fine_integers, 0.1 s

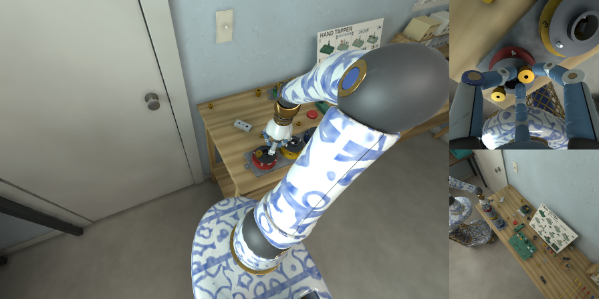R 335 -211 81, -1 -2 -100, -94 -34 1, 28, tips 0 -20 144, 22 10 145, -20 5 144. Base. Head -22 55. Camera 7 124 676, 53 -21 -82, -37 -93 0
33484,-21133,8143,25579,-17929,57,2780,0,-2023,14370,2245,974,14531,-2048,459,14448,0,0,0,-3823,9595

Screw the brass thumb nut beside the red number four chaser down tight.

33390,-21108,8123,29073,-11175,22,3246,0,-2423,14570,2245,1174,14631,-2248,1059,14548,6,-3,0,-3823,9595
